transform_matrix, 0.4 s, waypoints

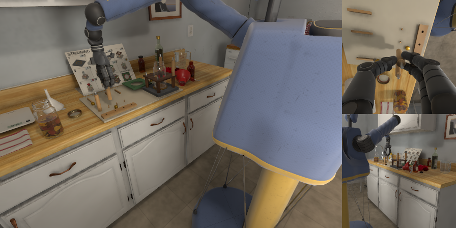R 780 190 1061, -4 0 -100, -98 20 4, 8, tips 0 -15 175, 15 14 177, -15 16 177. Base. Camera -37 776 1426, 48 -71 -52, -84 -54 -2
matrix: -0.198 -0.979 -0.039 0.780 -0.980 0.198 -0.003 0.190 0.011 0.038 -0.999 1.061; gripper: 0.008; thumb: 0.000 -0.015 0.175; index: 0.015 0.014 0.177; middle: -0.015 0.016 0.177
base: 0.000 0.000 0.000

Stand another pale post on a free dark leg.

matrix: -0.260 -0.964 -0.052 0.771 -0.966 0.260 0.005 0.080 0.009 0.052 -0.999 1.102; gripper: 0.000; thumb: 0.000 0.001 0.168; index: 0.015 0.002 0.172; middle: -0.015 0.002 0.172
base: 0.000 0.000 0.001
